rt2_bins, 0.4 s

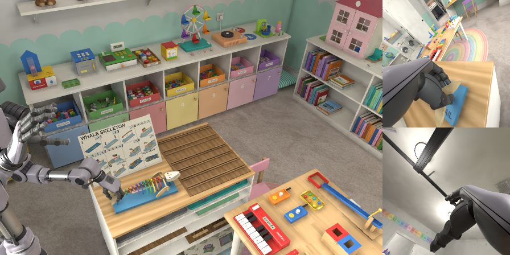R 461 -76 855, 87 49 4, -3 -3 100, 96, tips 15 -12 123, 26 105 124, 5 106 125, -16 106 122, -40 102 103. L 377 268 91, 1 2 -100, -100 3 -1, 24, tips 15 -26 124, 22 -65 125, 5 -66 125, -12 -43 55, -28 -40 50. Base. Camera 910 -649 1388, -12 76 -64, 98 17 2

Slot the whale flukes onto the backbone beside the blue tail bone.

0 128 128 128 128 128 128 0 128 128 128 128 128 128 128 128 128 128 128 128 128 128 128 128 128 128 128 128 128 180 128 135 129 128 124 129 128 125 129 128 128 128 128 128 128 128 128 128
